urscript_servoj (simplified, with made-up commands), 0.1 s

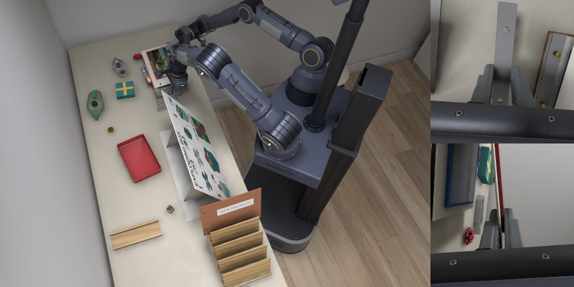R joints 13 81 -12 44 86 76 -51, 714 -125 83, 39 92 -7, -16 14 98, 5. L joints -16 53 2 82 -40 54 -86, 558 97 81, 12 17 -98, 78 -62 -2, 21. Torso joints 579. Base. Camera -52 975 1394, 22 -47 -85, -90 -43 0
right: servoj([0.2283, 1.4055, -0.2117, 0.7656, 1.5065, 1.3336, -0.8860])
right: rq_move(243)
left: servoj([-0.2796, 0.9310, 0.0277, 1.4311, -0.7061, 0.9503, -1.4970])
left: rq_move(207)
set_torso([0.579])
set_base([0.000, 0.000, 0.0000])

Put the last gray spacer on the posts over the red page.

right: rq_move(255)
left: servoj([-0.3480, 0.9323, 0.0089, 1.4864, -0.7648, 0.8608, -1.4186])
left: rq_move(255)
set_base([0.000, 0.000, -0.0003])
